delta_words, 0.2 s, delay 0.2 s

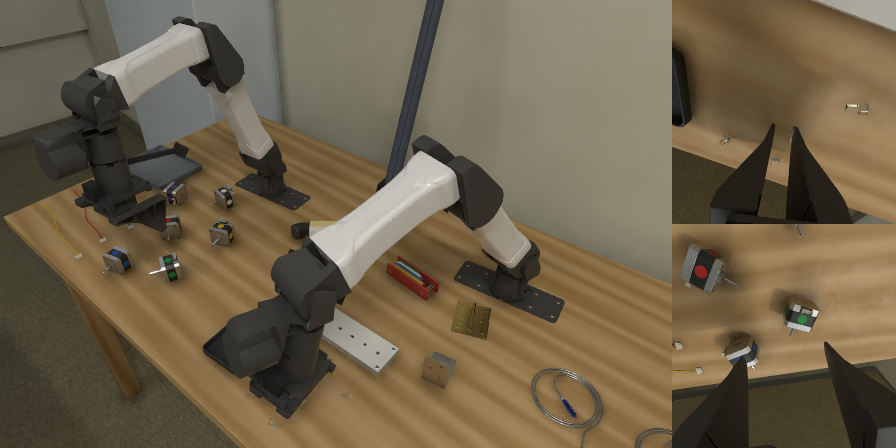R -356 549 712, 1 100 -9, 81 -6 -58, 75. L -54 645 424, -18 98 -1, 82 14 -56, 18. Camera 676, 0 62 78, 100 1 0

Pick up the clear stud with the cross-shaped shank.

L left 4 down 4 near 24 tipnear 6 cw 1 tipleft 1
